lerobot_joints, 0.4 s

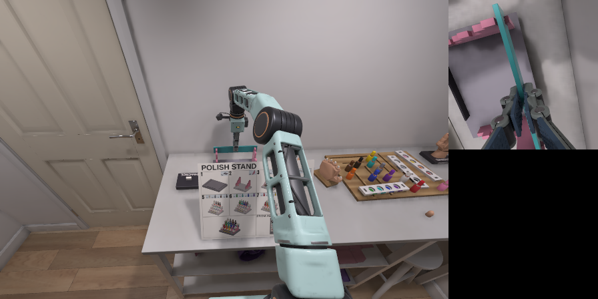R joints 4 65 22 43 -21 75 -79, 711 50 128, 0 -1 -100, 100 1 0, 5. Torso joints 417. Base. Head -2 40. Camera 5 132 713, 76 -3 -65, -3 -100 0
{"j1.pos": 3.5, "j2.pos": 64.7, "j3.pos": 22.1, "j4.pos": 43.0, "j5.pos": -21.0, "j6.pos": 75.2, "j7.pos": -78.6, "grip.pos": 4, "t1.pos": 417.3, "forward.pos": 0.0, "left.pos": 0.0, "turn_left.pos": 0.0, "pan.pos": -2.0, "tilt.pos": 40.3}

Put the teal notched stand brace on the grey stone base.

{"j1.pos": 3.5, "j2.pos": 65.1, "j3.pos": 22.0, "j4.pos": 43.4, "j5.pos": -21.1, "j6.pos": 74.3, "j7.pos": -78.6, "grip.pos": 0, "t1.pos": 417.3, "forward.pos": -0.1, "left.pos": 0.1, "turn_left.pos": 0.0, "pan.pos": -2.0, "tilt.pos": 40.3}
